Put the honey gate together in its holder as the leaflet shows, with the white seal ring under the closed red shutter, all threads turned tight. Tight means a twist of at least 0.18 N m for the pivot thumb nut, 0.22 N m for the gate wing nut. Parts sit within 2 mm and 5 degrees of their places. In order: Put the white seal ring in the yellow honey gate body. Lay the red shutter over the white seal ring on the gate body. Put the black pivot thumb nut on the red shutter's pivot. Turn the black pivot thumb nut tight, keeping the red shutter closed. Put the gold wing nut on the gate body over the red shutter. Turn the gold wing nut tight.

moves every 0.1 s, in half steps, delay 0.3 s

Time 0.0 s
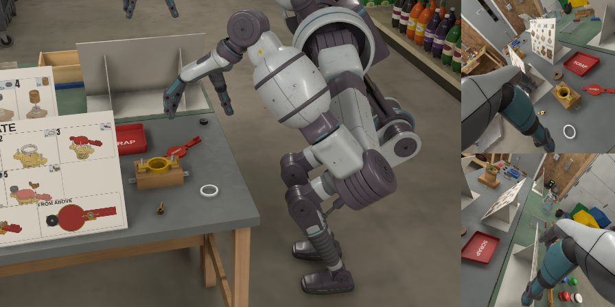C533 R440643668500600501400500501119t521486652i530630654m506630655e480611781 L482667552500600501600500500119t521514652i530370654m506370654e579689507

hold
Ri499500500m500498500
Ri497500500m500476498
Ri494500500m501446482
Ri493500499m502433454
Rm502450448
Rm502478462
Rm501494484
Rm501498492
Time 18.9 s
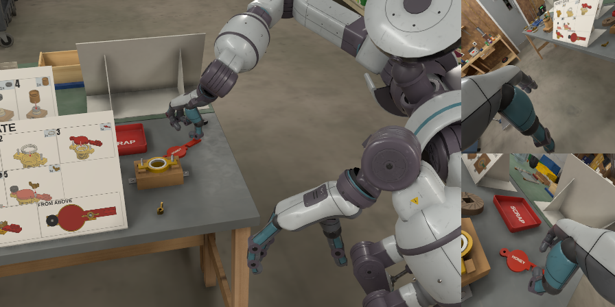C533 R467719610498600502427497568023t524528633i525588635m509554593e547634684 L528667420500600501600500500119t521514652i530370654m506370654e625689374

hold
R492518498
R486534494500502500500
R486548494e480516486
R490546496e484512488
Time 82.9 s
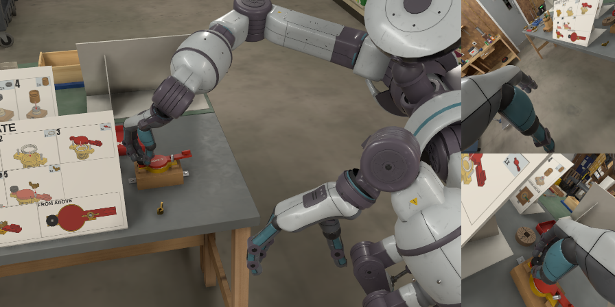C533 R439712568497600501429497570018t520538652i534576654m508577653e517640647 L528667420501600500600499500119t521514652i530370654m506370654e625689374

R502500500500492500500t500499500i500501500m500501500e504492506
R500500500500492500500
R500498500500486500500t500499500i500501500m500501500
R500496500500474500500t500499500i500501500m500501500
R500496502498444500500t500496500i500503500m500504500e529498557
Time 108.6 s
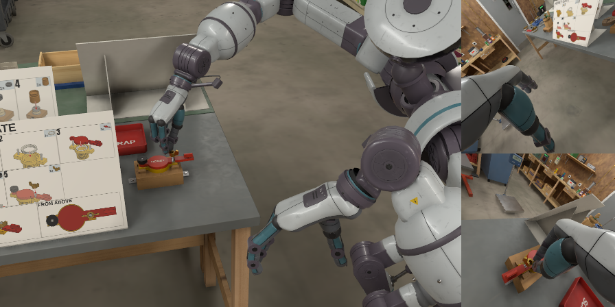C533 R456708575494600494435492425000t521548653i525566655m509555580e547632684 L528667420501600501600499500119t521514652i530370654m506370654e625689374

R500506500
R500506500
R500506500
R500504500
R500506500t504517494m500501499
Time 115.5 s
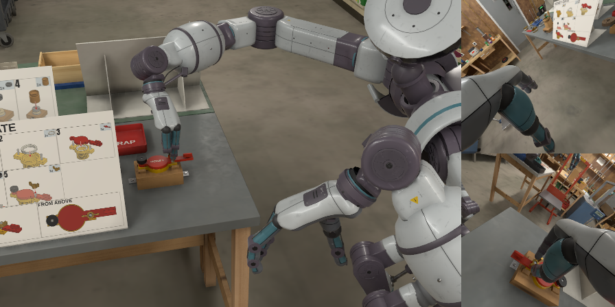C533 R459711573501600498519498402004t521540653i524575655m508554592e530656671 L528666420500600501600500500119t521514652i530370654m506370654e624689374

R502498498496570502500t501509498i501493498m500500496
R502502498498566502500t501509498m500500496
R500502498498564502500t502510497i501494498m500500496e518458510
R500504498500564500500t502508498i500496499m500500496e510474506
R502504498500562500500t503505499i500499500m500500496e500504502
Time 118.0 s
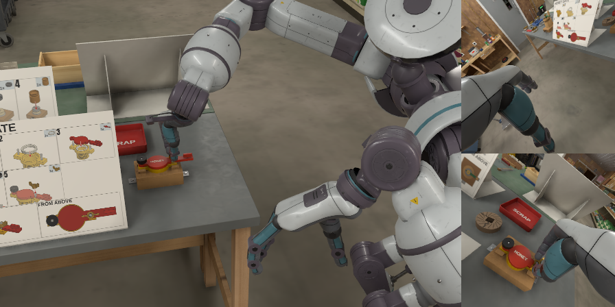C533 R459711573498600503467496594003t519541653i524574655m509554584e518629644 L528667420500600501600500500119t521514652i530370654m506370654e624689374

R502480502498382502500t501497499i500505500m500500503e577504616
R502482502496384502500t501497500i499504501e581518614
R500486502496394502500t502498500m500499504e574522598
R500492502496406502500i499502500m499500503e564518579
R500494500496414500500m499500503e549510555
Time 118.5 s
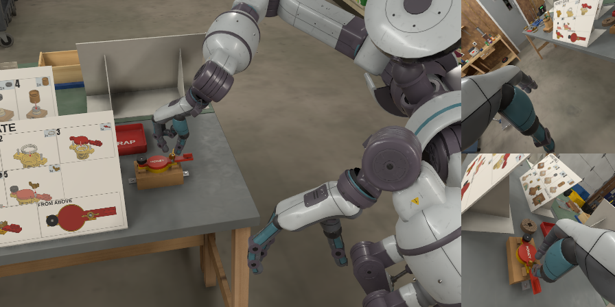C533 R459707573497600503405496530005t519539653i524576654m509554587e531626664 L528667420500600501600500500119t521514652i530370654m506370654e624689374

R498496500496422500500m500501502e537508539
R496498500496432500500m500500502
R498500502496436500500
R498500502496438500500m500500501
R496498502496438500500e498554514
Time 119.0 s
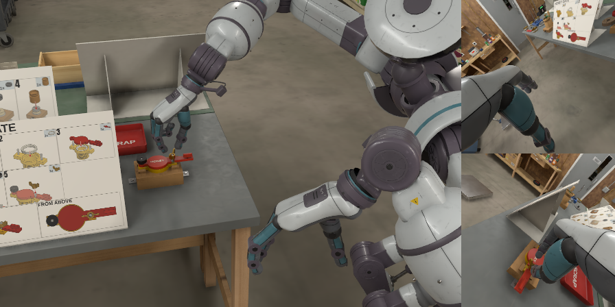C533 R459705572497600500411497455008t521538653i523579655m509554592e544629680 L528667420500600501600500500119t521514652i530370654m506370654e624689374

R496500500496438498500e486580508
R498500500498436498500e480598502
R498502500498434498500
R500502500498426498500
R500502498500420498500
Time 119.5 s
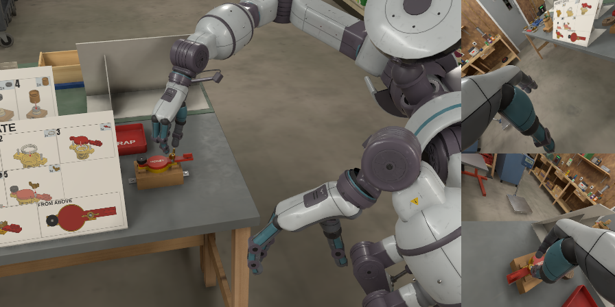C533 R459705572498600497447496415008t521538653i523579655m509554593e545639684 L528667420500600501600500500119t521514652i530370654m506370654e624689374

R500506498500410498500e445536443
R498514498500400498500
R498522498500390498500e424528406
R500532496502384498500e421524392
R500528496502414498500t500503500i500498500e442512415
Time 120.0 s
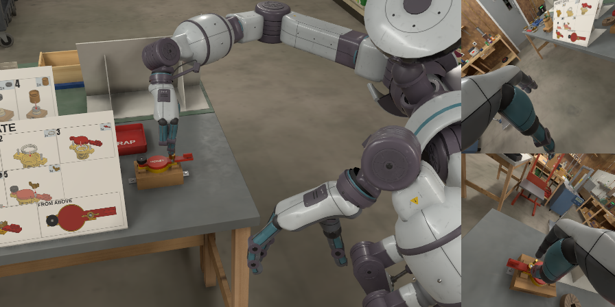C533 R459705572500600497504497400008t521538653i523579655m509554593e536654677 L528667420500600500600500500119t521514652i530370654m506370654e624689374

R500516496502498498500t500504500i500496500e494504492
R502504502504576498500t500501500i500498500e544496565
R504496508502614498500t501503499i501497499m500500499
R504496506498614498500t501507498i501495498m500500496e578480596
R500498500496602500500t502512497i502490497
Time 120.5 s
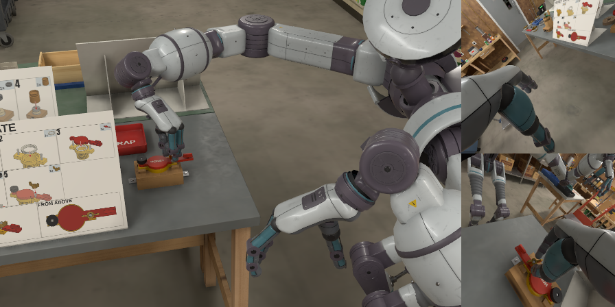C533 R459711571502600497559496419005t521540653i524576655m509554593e523659660 L527667419501600501600499500119t521514652i530370654m506370654e624689374

R500498498496592502500t502510497m500500496
R502500498496582502500i501492498m500500496e549460547
R502498498496574502500t501510497m500500496
R500500498498568500500m500500496
R500500496498566500500t502511497m500500496
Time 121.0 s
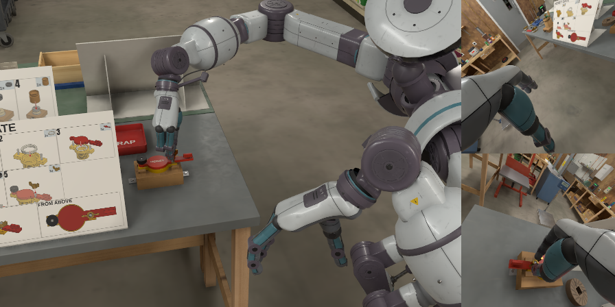C533 R459711573500600498474498403001t521542653i525572654m509554589e539654680 L528667420501600501600500500119t521514652i530370654m506370654e625689374

R502502498498566500500m500500496
R502502498500568502500m500500496e502488500 Le500498500
R500502498500568502500t504508499i500499500m500501497
R500504496500572500500t504504499i499502500m500501499
R498504496500580500500m500500502e467488469
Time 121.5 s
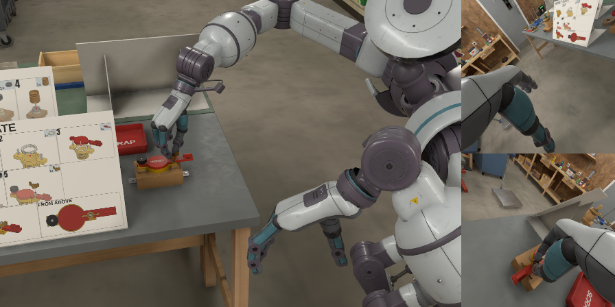C533 R459711573499600497425497434000t519543652i525571653m509554582e545644685 L528667420501600501600499500119t521514652i530370654m506370654e624689374

R498504496502586500500t504504499m500500503
R498504496504596500500m500499503e440482435
R498504496504608500500i500499500m500500503e426482414
R498504496504618500500e416482396
R498504496504620498500
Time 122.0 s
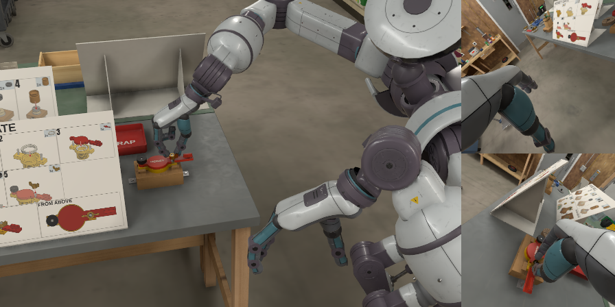C533 R459711573497600498400497495001t520542652i524573653m509555582e540642680 L528667420501600500600499500119t521514652i530370654m506370654e624689374

R498506496504620498500e425480378 Le502502500
R498506496506618496500t505505499e439440371
R498502498506588498500e461428395
R498502498506544498500
hold
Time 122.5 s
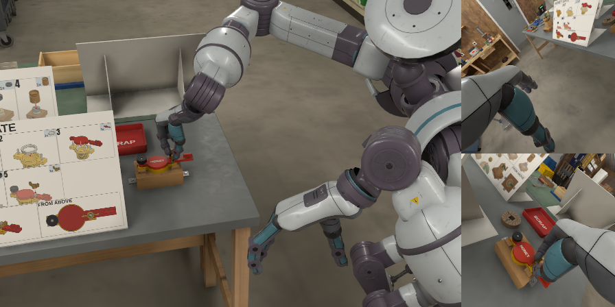C533 R460711573497600500442498581001t520543652i524573654m509555585e523639657 L528667420501600500600499500119t521514652i530370654m506370654e624689374

Rt504504499i500496499m500500499
Rt504505499i501495499
R498502500502494500500t502504499i500496499
R500498500500456500500t501502500i500499500e519488532
R502490500500412500500t500499500i500501500m500500501
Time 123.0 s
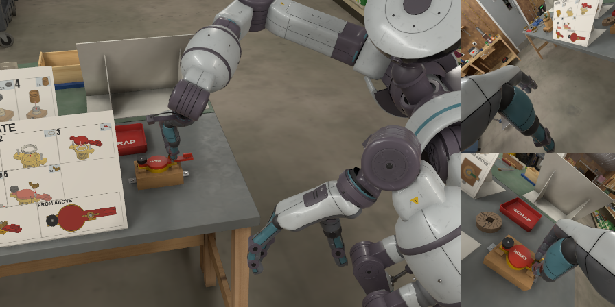C533 R460710573498600503467496594000t521543652i524574654m509555584e518630644 L528667420500600500600500500119t521514652i530370654m506370654e624689374

R502484504498386500500i500502500e562482601
R502482504498382502500t500498500e575490614
R500480502498382502500t500496500i500503500m500500503e581502616
R500482500498386502500t500496501i499502501e579522610
R498486500496396502500i499502501e570528592
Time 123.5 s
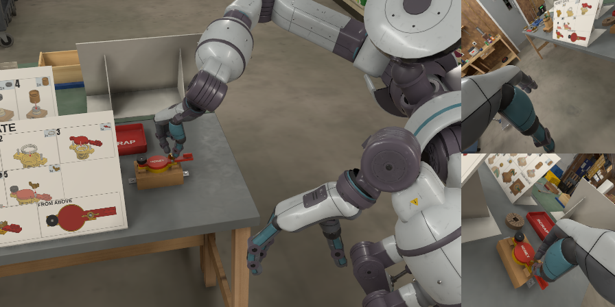C533 R459709573497600503420496560001t521543652i524575654m509555585e525627655 L528667420500600501600500500119t521514652i530370654m506370654e625689374

R498492502496408500500t500498501i499502501m500500503e558514567
R498498502496416500500i500501500e547508551
R498496500496426500500m500500503
R498498500496432500500m500500503
R498500500496436500500e512518518
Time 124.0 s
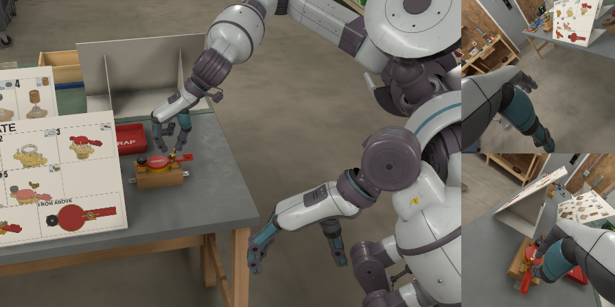C533 R459706573497600501403497475008t521538653i523578655m509555589e541629677 L528667420500600501600500500119t521514652i530370654m506370654e625689374

R496500500496438500500m500500502
R496498500496438500500e494564512
R496500500498436500500e484596508 Le498500500
R498504502498436498500e478598499
R498502500498432498500
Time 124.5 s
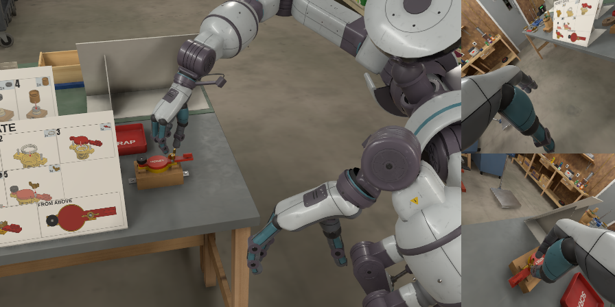C533 R459705572497600498432496427008t521538653i523578655m509555592e546632683 L528667420500600501600500500119t521514652i530370654m506370654e625689374

R500500498500424498500
R500500496500416498500
R498508496500406498500e438538435
R498518496500396498500e426530416
R500526496502388498500e422524400
